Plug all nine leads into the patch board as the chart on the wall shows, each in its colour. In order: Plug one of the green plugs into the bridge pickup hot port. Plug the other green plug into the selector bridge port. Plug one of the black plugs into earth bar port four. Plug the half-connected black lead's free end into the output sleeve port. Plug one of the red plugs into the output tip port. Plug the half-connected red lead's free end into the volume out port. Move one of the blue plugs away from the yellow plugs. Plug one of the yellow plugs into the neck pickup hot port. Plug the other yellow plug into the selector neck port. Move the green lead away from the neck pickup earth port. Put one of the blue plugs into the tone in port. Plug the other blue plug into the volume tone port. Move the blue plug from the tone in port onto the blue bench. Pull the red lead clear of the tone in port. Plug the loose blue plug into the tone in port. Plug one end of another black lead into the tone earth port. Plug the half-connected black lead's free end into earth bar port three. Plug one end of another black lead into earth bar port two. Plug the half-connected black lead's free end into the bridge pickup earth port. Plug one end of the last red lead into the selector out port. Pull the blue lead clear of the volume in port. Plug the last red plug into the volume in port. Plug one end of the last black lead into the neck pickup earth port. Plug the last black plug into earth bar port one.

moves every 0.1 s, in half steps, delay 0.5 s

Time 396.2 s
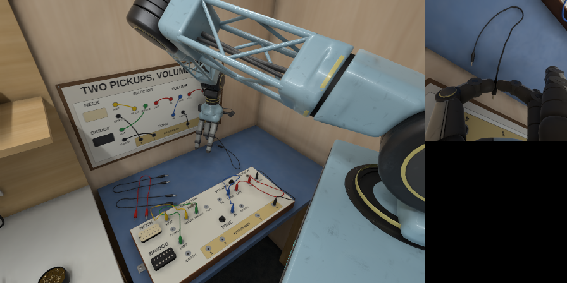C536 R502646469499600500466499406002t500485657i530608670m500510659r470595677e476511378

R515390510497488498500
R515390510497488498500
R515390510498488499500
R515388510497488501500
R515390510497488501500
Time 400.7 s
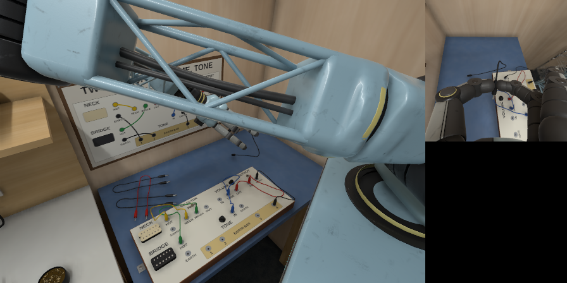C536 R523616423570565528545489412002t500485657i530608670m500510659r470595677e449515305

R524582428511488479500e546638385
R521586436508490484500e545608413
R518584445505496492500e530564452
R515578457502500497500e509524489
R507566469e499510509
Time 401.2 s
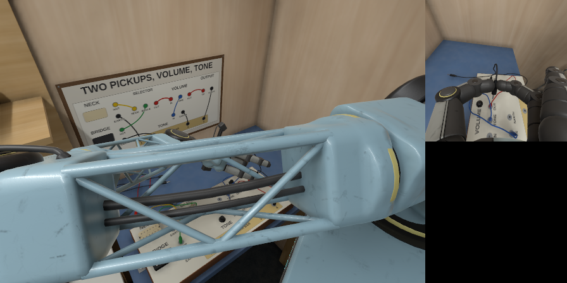C536 R530633401578542546555489417002t500485657i530608670m500510659r470595677e452550269

R505552480e494502517
R503536488e492496516
R501516494e493490512
hold
hold
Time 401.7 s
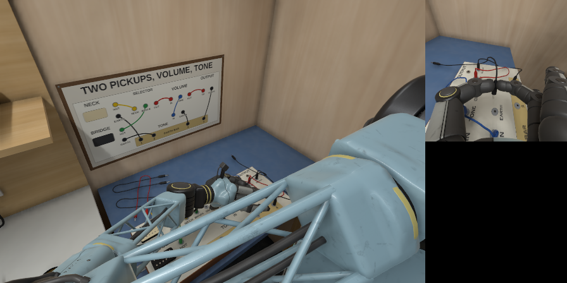C536 R534653388579533552558488419002t500485657i530608670m500510659r470595677e459568257

hold
R499502502
R495510497e498498503
R492518495e498500503
R495520497e500506504
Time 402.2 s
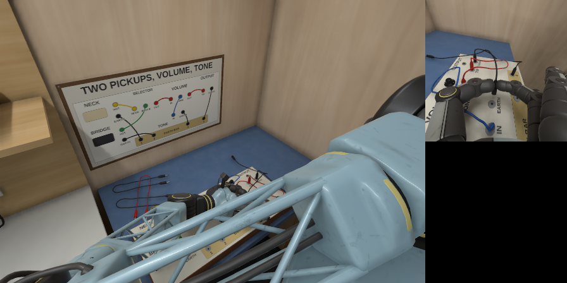C536 R534658386579534551558488419002t500485657i530608670m500510659r470595677e458567259

R502516501t500517490m500473481e500508504
R504510500
R503506499
R500504500
hold
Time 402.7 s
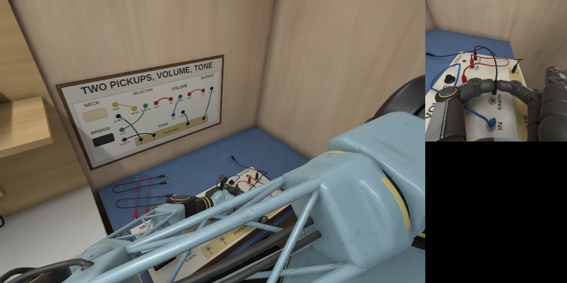C536 R533661385579534551558488419002t500485657i530608670m500510659r470595677e458568260

hold
hold
R497500498
R492500495499498502500
R486498492497500505500
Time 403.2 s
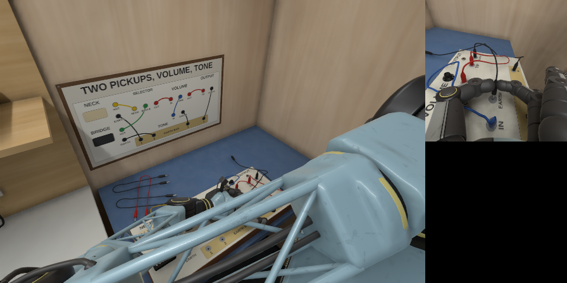C536 R534662385579534551558488419002t500485657i530608670m500511660r470595677e458568261

R486498489492502509500t500518489m500472480e491466504
R486500489488502516500e485450512
R487502490485502521500t500520487m500472479e481438523
R488506493485502521500e478436536
R489508495487502518500e480444539
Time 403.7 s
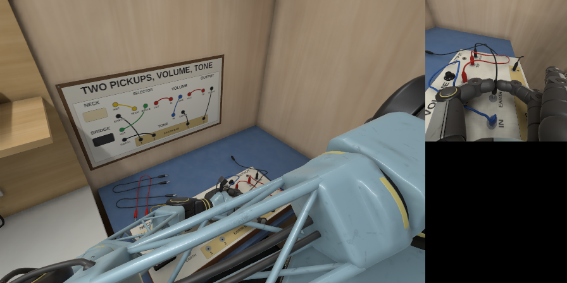C536 R532662385578536551558488419002t500485658i530608670m500510660r470595677e457566260

R489506495493502512500e486460529
Re494482513
hold
hold
hold
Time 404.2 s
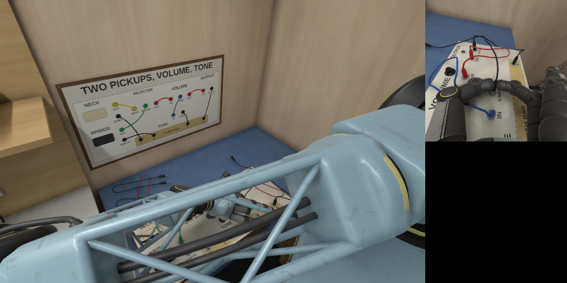C536 R531662383573551545558488419002t500485660i530608670m500510660r470595677e453554267

hold
hold
hold
hold
hold
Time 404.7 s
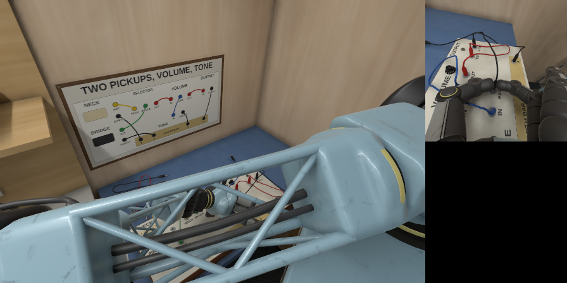C536 R531662383573553544557488419002t500485660i530608670m500510660r470595677e452552268

hold
hold
hold
hold
hold
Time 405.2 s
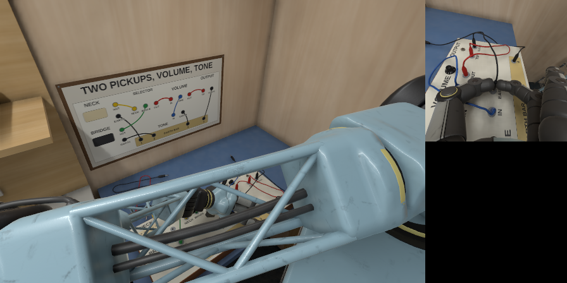C536 R531662383573553544557488419002t500485660i530608670m500510660r470595677e452552268

R493508496e502504497
R493512496e504510490
R493518496496498502500e505518492
R495518497e506522494
R493524496497500501500e504520498
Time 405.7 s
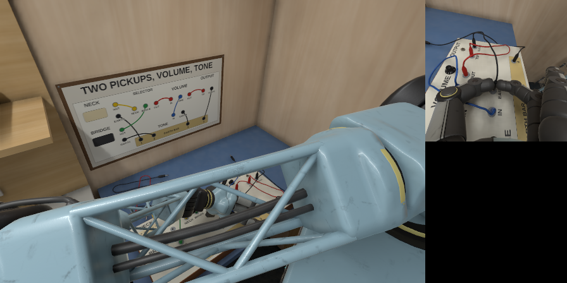C536 R531662383573553544557488419002t500485660i530608670m500510660r470595677e452552268

R495526497
hold
R495518497
hold
hold
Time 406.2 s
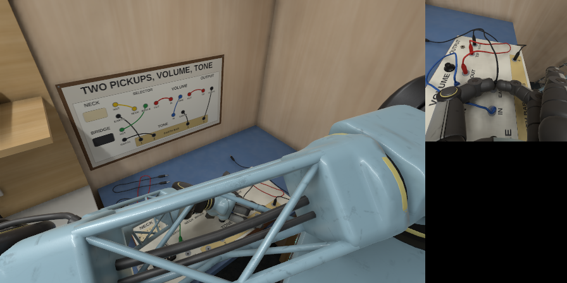C536 R530664383573553543558487420002t500484660i530608670m500510660r470595676e454556266

R495514497t500519487i500501499m500473482r500499500
R497512498t500509493i500508494m500487491r500509495
R497510498t500498498i500509493m500503498r500512493
R497506498t500494499i500511492m500509500r500520486
R498500499t500494499i500511491m500510501r500517487
R500492500t500495499r500512491
R496486500t500498499m500503500
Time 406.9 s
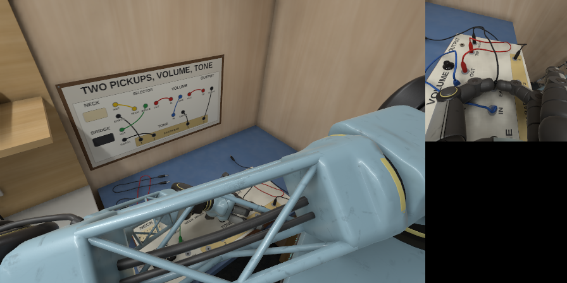C536 R530665383573553543558486420003t500484660i530608670m500510660r470599674e453557266

R490476496r500503498
R485456493499502502500
R482440491499506502500e504462474
R482438496497516505500e497456501
R482446503496526510500e486444538
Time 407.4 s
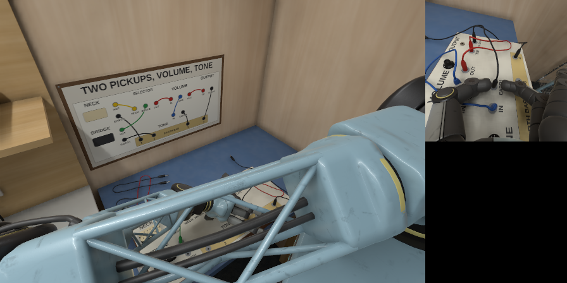C536 R530665382572554543558487419019t500478658i530623658m500520660r470623658e454556265

R487464520495534511500e473440585
R492482535494536513500e472450612
R499492544495538516500
R500494549497538517500
R502498553498538518500
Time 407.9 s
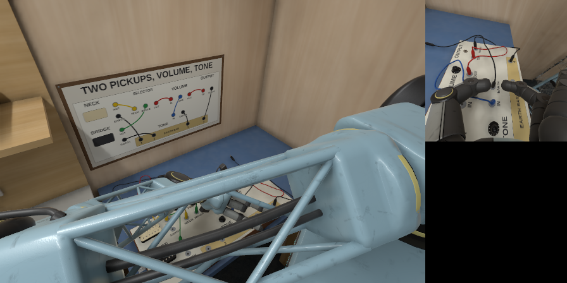C536 R526652380573557537552488415019t500478658i530624657m500520660r470625657e452543266

R499500554498538518500
R499500554500538519500
R502498553501536517500
R502498553501536517500
R502498553503536518500
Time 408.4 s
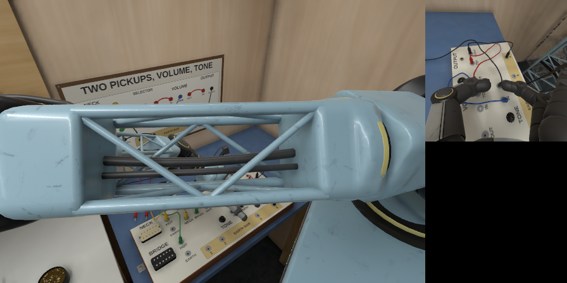C536 R524648390573568510523489403019t500478658i530624657m500520660r470625657e447532296

R502500553506536518500
R502498553506536518500
R502498550506536518500
R502498550507536516500
R503500552509536515500e537468584
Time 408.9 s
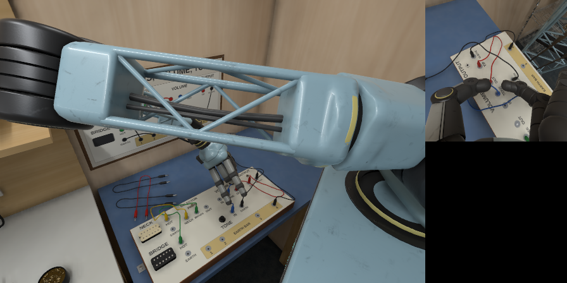C536 R524648403561578488491491401019t500478658i530624657m500520660r470625657e450526326

R502498550509536515500e541464585
R503498552511536516500e539472574
R503498549512536515500e535480562
R500498549513536513500
R500498549513536513500
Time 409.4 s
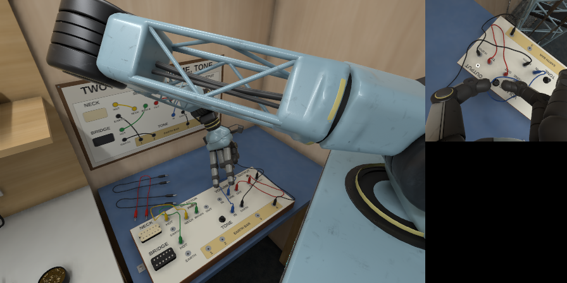C536 R524648416543587475461493408019t500478658i530624657m500520660r470625657e457520349

R503500549514536511500
R503500549514536511500
R501498548515536510500
R503498549515534510500
R503500549516534508500
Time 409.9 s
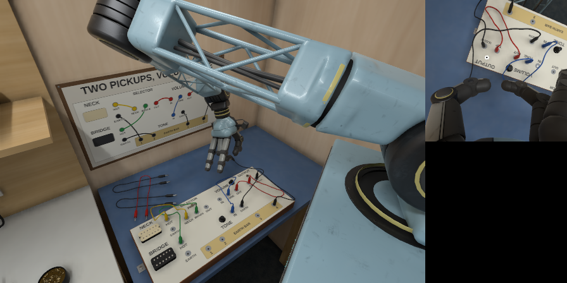C536 R524648429523594474434496425019t500478658i530624657m500520660r470625657e466515365

R501502548517536506500
R500510545517536506500
R499520544518534504500
R499530539517534503500
R500536533516532501500
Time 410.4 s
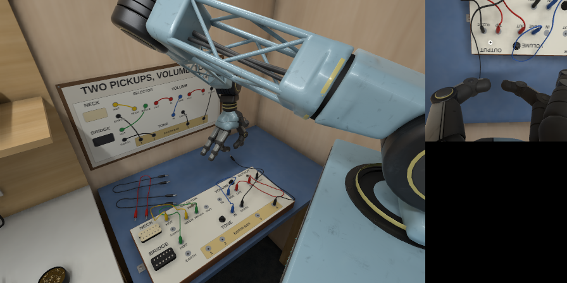C536 R524648442508598481413497450019t500478658i530624657m500520660r470625657e472513374

R501532522512526500500
R500522514509518501500
R500510507
R502504501503502499500
hold
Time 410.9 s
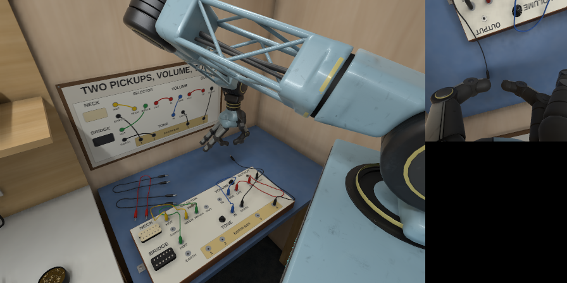C536 R524653454500600494402499480019t500478658i530624657m500520660r470625657e474517378

R498500499
R500502500500498500500
R508518503500488500500
R517538503500478500500
R520556505500472500500
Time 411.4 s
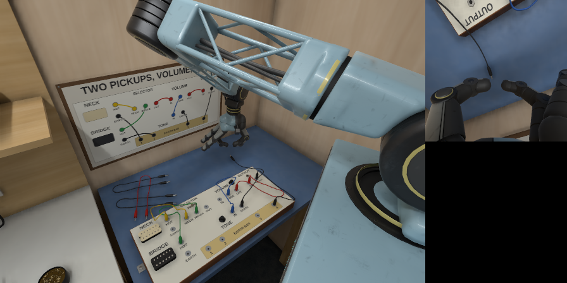C536 R524657457500600500400500491019t500478658i530624657m500520660r470625657e474519379

R520564505502472501500
R516570505502472501500
R513572501502474501500
R506556501502482501500
R501536498
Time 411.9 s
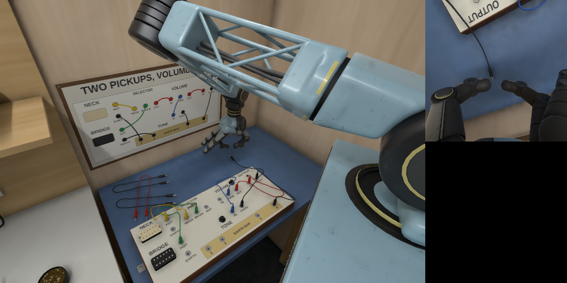C536 R525661457500600500401500483019t500478658i530624657m500520660r470625657e475522380

R500520500
R500512500
R499506502
Rm500500501
hold
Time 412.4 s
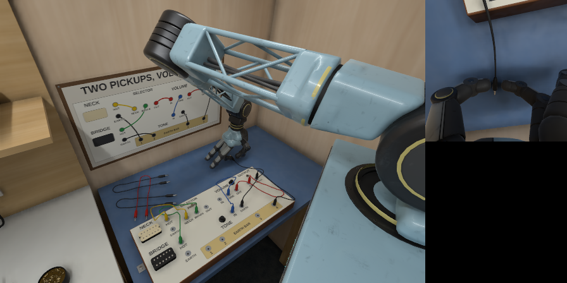C536 R529679458500600500408500460019t500478658i530624657m500520660r470625657e479534387

Rt500502500i500497502m500496499r500498502
Rt500506498i500494505m500491496r500495505
Rt500511495i500493506m500482491r500493506
Rt500517492i500492506m500476485r500492507
Rt500513494i500492506m500482490r500492506
Rt500514494i500492506m500480489r500491507
R501506498t500515493i500492506m500478487r500492506
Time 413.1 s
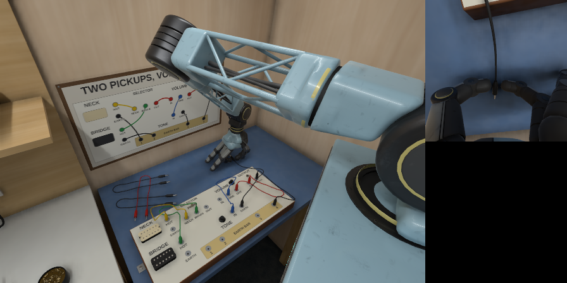C536 R529680458500600500408500461016t500479656i530622659m500518659r470624658e479535387

Rt500516492i500492505m500476485r500493505
Rt500516491i500492505m500475484r500493505
R501510498i500492505m500475483
Ri500492505
hold
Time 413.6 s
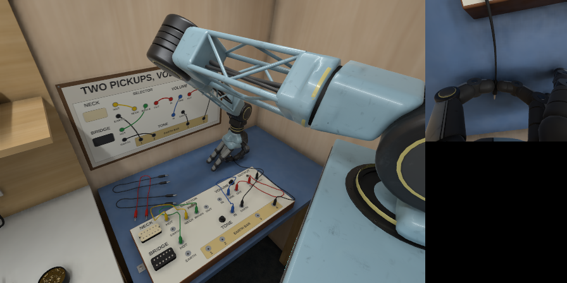C536 R529680458498600500408498461003t500485656i530616664m500512657r470616665e480534388

hold
Ri500492505m500475482
hold
hold
R501508498
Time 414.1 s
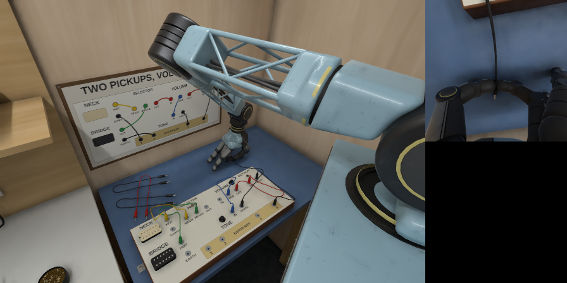C536 R529680458497600500408497460002t500486656i530613666m500512658r470613667e481534389

R501502498
R503492499
R503482499i500492505
R501472498i500492505m500475481
R498468499500500496500t500514492i500492504
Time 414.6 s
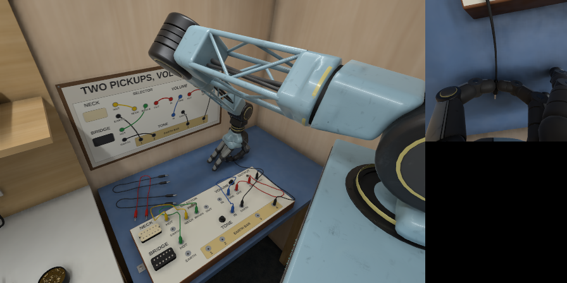C536 R529680458497600499408497460002t500486656i530612666m500511658r470612667e481534389

R500476500i500491504
hold
hold
hold
R502488489497496498500
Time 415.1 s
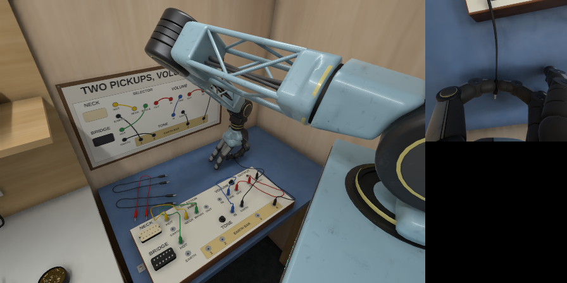C536 R529675458499600500408499461002t500486656i530602673m500512659r470606672e479530386

R505476480490490496500e488494485
R507456466484484492500e486486482
R511442452477478488500e481478474
R515428438473476486500e476472466
R518426426472476485500
R516424421473476483500
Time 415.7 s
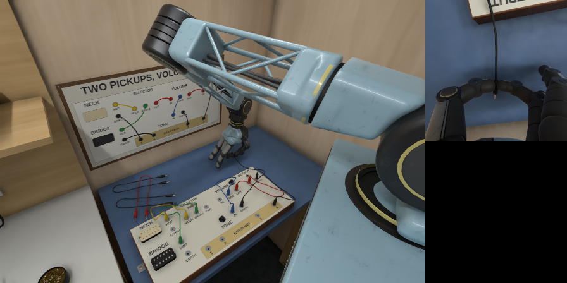C536 R529672457501600498409500459002t500486656i530595675m500512659r470606672e478529385

R519426417472474480500
R517428416473474479500i500499501m500474480
R517436416473474479500
R517452416474476477500
R517470416475476475500
